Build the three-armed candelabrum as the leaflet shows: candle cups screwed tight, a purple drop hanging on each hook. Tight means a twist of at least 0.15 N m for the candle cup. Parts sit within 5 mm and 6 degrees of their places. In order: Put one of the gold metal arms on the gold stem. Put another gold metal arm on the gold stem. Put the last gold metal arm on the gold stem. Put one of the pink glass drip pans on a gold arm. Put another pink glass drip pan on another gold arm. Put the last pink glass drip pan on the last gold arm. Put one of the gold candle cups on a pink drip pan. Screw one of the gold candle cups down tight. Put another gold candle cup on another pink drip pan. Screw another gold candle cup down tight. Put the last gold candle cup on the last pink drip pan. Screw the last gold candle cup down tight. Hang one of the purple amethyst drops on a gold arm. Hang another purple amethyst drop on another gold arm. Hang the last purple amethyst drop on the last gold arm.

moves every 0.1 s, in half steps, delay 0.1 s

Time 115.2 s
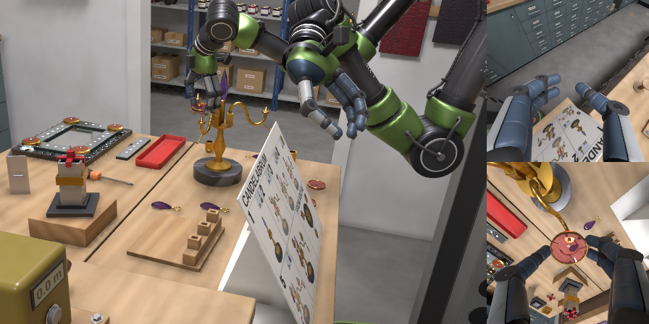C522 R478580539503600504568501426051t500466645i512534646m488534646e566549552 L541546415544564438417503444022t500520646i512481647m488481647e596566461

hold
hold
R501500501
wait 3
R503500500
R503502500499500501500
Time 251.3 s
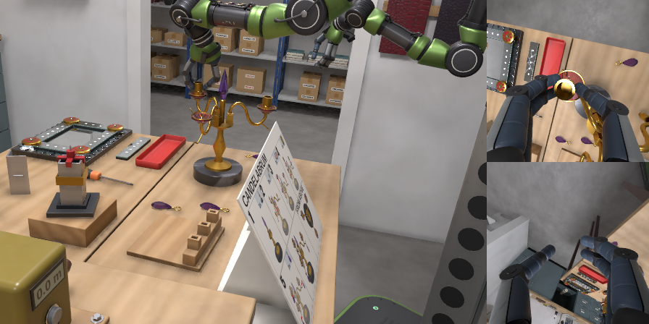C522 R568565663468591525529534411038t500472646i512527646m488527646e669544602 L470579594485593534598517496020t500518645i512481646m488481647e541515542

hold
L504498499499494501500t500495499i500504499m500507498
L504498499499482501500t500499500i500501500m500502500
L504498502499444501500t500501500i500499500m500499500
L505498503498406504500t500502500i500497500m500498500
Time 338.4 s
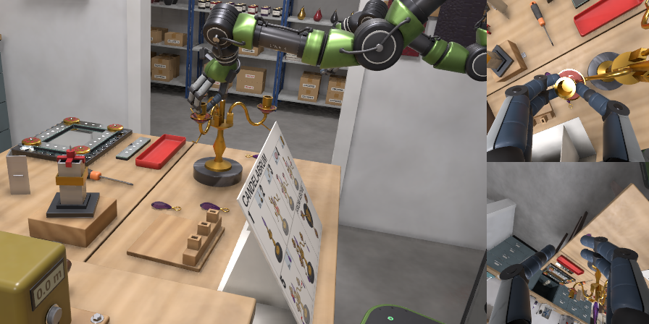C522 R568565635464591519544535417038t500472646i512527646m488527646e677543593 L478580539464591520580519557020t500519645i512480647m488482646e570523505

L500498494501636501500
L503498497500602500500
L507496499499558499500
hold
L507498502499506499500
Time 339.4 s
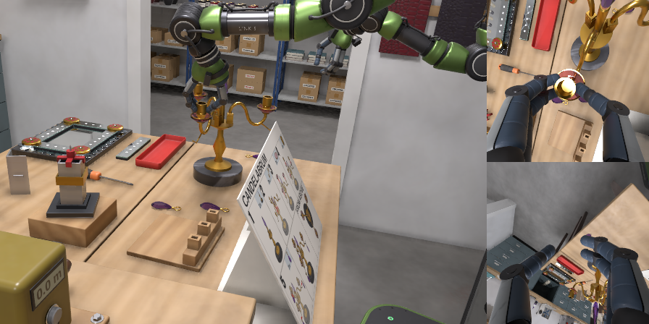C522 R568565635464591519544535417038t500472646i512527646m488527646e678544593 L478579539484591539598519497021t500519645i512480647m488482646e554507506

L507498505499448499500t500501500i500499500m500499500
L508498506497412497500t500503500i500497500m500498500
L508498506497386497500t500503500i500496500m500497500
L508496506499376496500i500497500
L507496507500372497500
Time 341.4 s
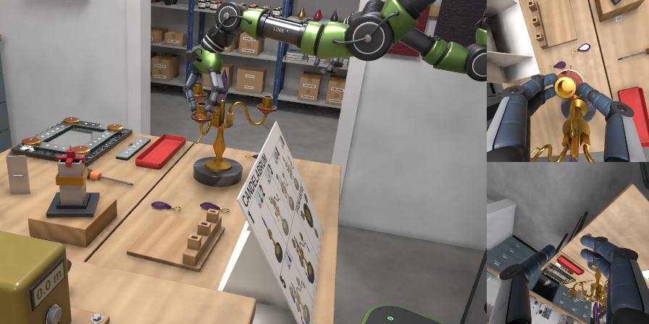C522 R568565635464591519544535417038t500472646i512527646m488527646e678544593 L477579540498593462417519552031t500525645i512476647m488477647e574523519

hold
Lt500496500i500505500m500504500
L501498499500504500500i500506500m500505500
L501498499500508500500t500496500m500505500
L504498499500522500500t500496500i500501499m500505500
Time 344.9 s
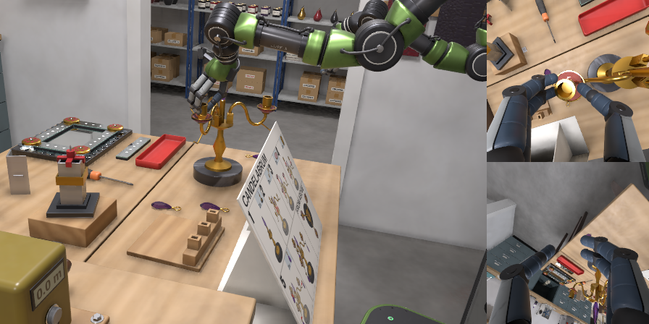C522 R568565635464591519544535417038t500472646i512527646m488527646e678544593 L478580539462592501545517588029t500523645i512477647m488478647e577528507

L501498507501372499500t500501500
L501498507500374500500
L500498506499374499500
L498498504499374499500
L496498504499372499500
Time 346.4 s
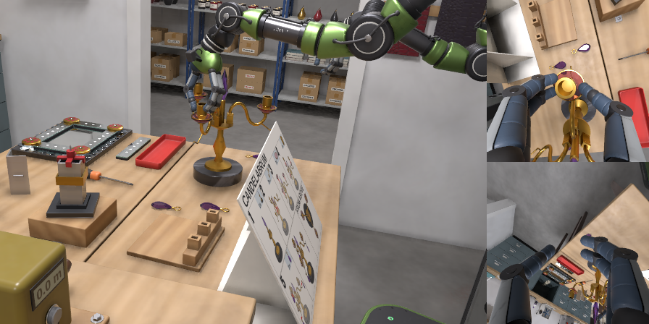C522 R568565635464591519544534417038t500472646i512527646m488527646e678544593 L477580540498593462417519552027t500523646i512478647m488478647e574523519

L503498500500508500500t500494500i500506500m500505500
L506498500500522500500t500498499i500502499m500501499
L507498499501560501500t500496498i500504498m500502499
L509500498501600501500t500493497i500506498m500504499
L510498496503630503500t500491497i500507498m500506499
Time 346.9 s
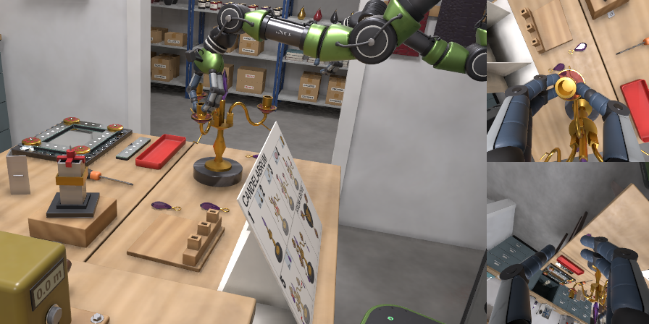C522 R568565635464591519544534417038t500472646i512527646m488527646e678544593 L478580540487593465435519573022t500520645i512480647m488481646e578527516

L510498496501644504500t500491497i500508498m500506498
L507498496504648504500t500491497m500506498
L504498496504648504500i500508498
L503498495504648504500
L503498495503648503500m500506498
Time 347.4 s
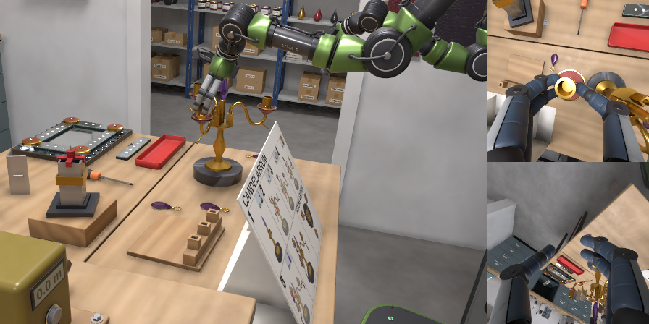C522 R568565635464591519544534417038t500472646i512527646m488527646e678544593 L478580539461592495530518594020t500519645i512480647m488482646e579529507

L502498493503648503500
L502498493501648501500
L500498494501642501500
L500498494500636500500
L503496497500602500500
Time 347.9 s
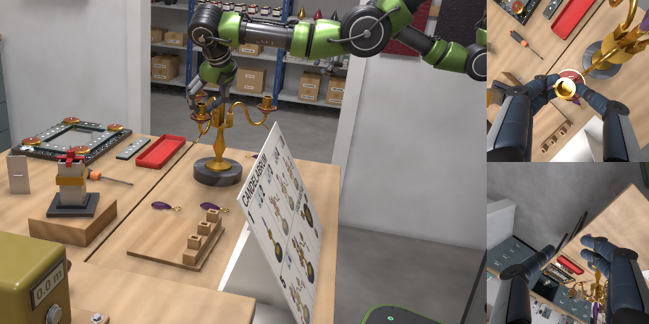C522 R568565635464591519544535417038t500472646i512527646m488527646e678543593 L478580539477591536597520513020t500518645i512481647m488482646e561515505

L506496497499560499500
hold
hold
hold
hold
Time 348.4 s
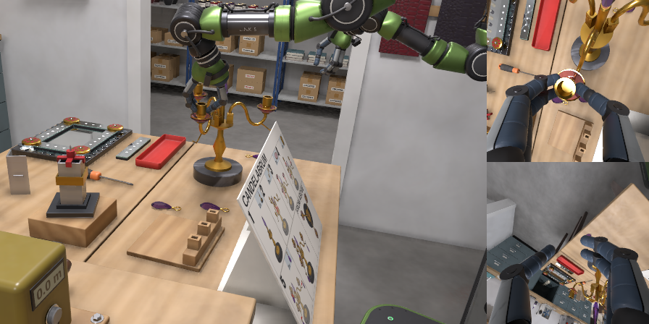C522 R568565635464591519544535417038t500472646i512527646m488527646e678544593 L478580539484591539598519496020t500518645i512481647m488482646e554507506

L504498502499494499500t500493498i500507498
L505498503499482499500t500497499i500503499m500503499
L505498503499448499500t500501500i500499500m500499500
L507498505497412497500t500502500i500498500m500498500
L508498506497386497500t500503500i500497500m500497500
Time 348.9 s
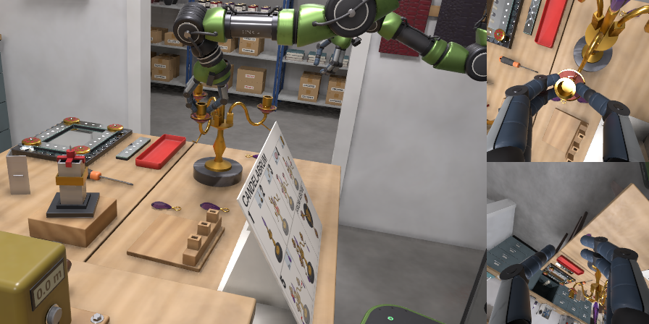C522 R568565635464591519544534417038t500472646i512527646m488527646e678544593 L478580539474591531595518527024t500520645i512479647m488480646e560514505

L508496506499376496500t500503500i500497500
L507496507500372497500m500498500
L505498509500372497500
L504498507500372497500t500501500m500499500
L503498506500374497500t500501500m500499500
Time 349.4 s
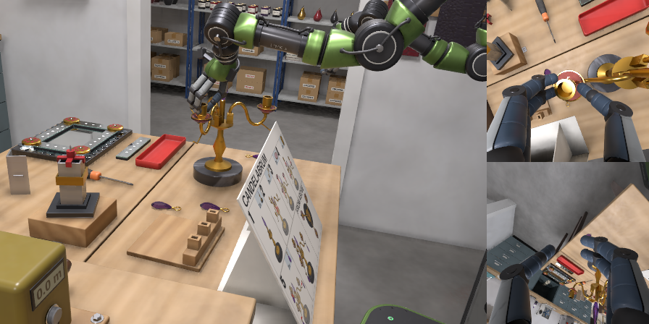C522 R568565635464591519544535417038t500472646i512527646m488527646e678544593 L478580540462592501545517588029t500523645i512477647m488478646e577528507

L500498506500374500500t500501500
L500498506500374500500
L500498506500372500500
L498498504499372499500t500501500
L496498504499372499500
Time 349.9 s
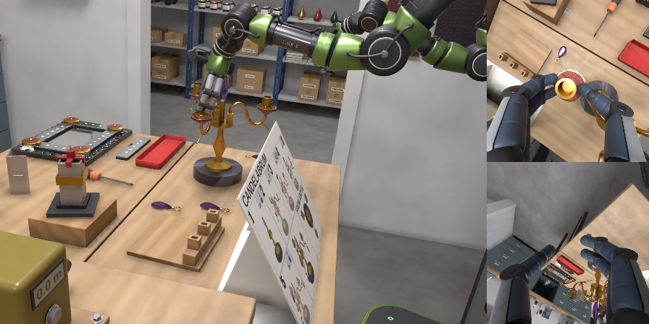C522 R568565635464591519544535417038t500472646i512527646m488527646e678544593 L478580539481593468450518584030t500524645i512477647m488477646e580529513

L494496503499380499500
L497496503499414501500
L501496501499454501500
hold
hold
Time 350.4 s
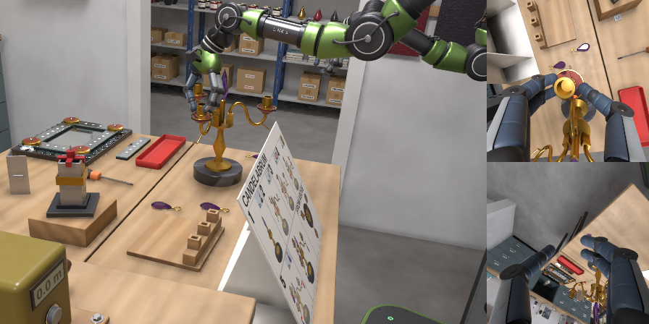C522 R568565635464591519544534417038t500472646i512527646m488527646e678544593 L477580540498593462417519552031t500525645i512477647m488477646e574523519

hold
L503498500
Lt500496500i500506499m500504500
L501498501500502500500
L503498500500506500500i500505500
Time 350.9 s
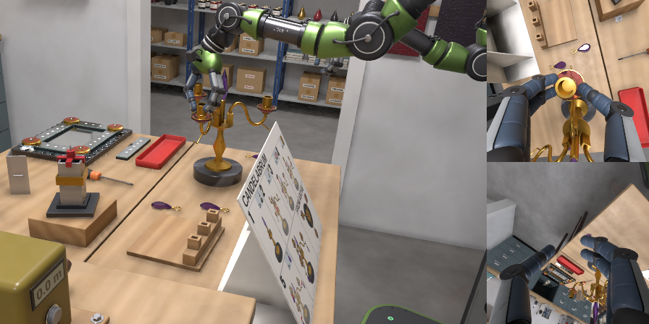C522 R568565635464591519544534417038t500472646i512527646m488527646e678544593 L477580540498593462417519552026t500522645i512479647m488479646e574523519

L504498499500512500500t500496500i500499500m500504500
L506498497501538501500t500496500i500499500m500504500
L509500498501580501500t500499500i500503499m500501500
L510500496501618501500t500496498i500507498m500503499
L510498496501640504500t500494497i500508498m500505498
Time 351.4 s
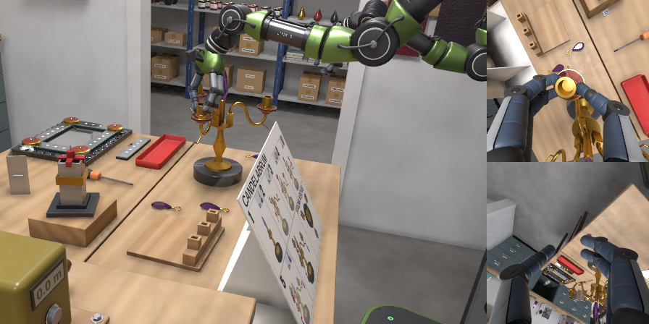C522 R568565635464591519544534417038t500472646i512527646m488527646e678544593 L478580540484593466442519579022t500521645i512480647m488482646e579528515

L507498496504646504500t500492497
L506498495504648504500t500492497i500507498m500505498
L503498495503648503500
L503498495503648503500m500505498
L502498496503648503500t500492498i500507498
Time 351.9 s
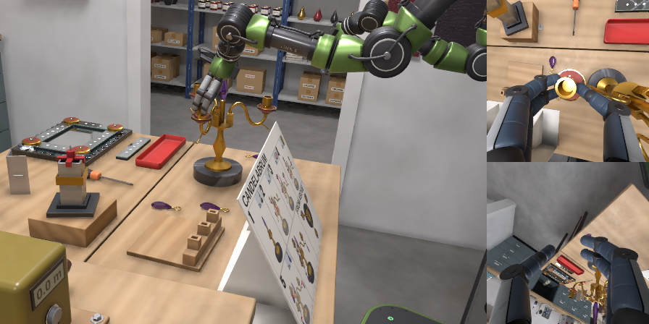C522 R568565635464591519544534417038t500472646i512527646m488527646e678544593 L478580539461592499540518590021t500519644i512481646m488483646e578529507

L502498493503648503500
L502498493501646501500
L500498494501640501500
L502498496500622500500
L504496499500580497500
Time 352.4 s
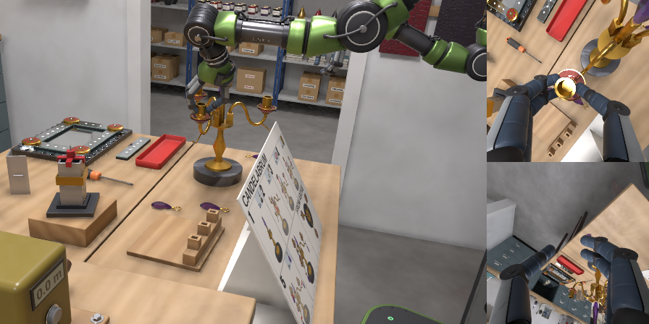C522 R568565635464591519544535417038t500472646i512527646m488527646e678543593 L478580539480590538598520506020t500519644i512480646m488482646e558512505

L507496499499540499500
hold
hold
L507498502
hold
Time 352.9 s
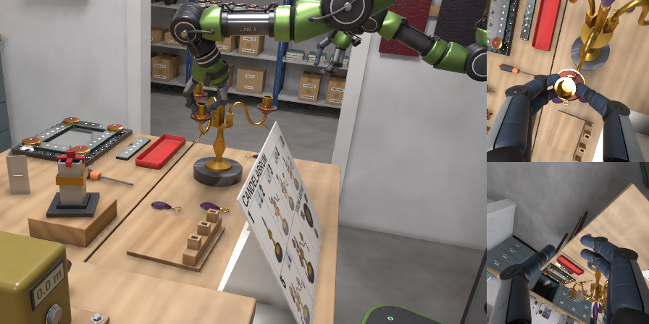C522 R568565635464591519544535417038t500472646i512527646m488527646e678544593 L478580539484590539598519496020t500519644i512480646m488482646e554507506

L505498503499498499500t500496499i500504499m500504499
L505498503499492499500t500499500i500501500m500501500
L505498503499470499500t500501500i500499500m500499500
L507498505497434497500t500503500i500497500m500497500
L508498506497400497500
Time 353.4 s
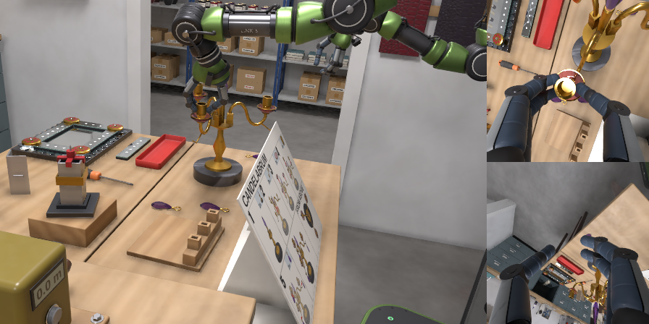C522 R568565635464591519544534417038t500472646i512527646m488527646e678544593 L478580539479591536598518510024t500520645i512479647m488480646e558511506

L508498506497380497500
L508498506500374497500
L507496507500374497500
L504498507500374497500t500501500m500499500
L503498506500372497500
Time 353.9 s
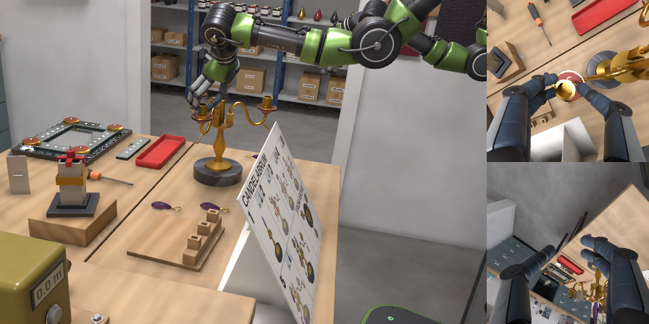C522 R568565635464591519544535417038t500472646i512527646m488527646e678544593 L478580540462592506555517582027t500522645i512477647m488478646e575527506

L501498507500372497500
L500498506500372500500
L500496506499374499500t500501501
L498498504499374499500m500499501
L496496504499374499500
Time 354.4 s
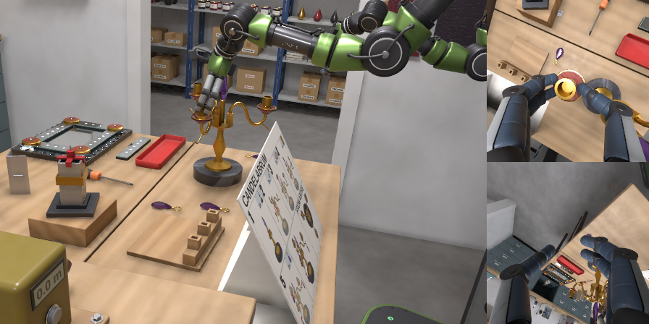C522 R568565635464591519544535417038t500472646i512527646m488527646e678544593 L478580540478593471460518590030t500524646i512477647m488477646e580529512

L496498504499372499500t500501500
L497498503499392501500
L499496501499430501500
hold
hold
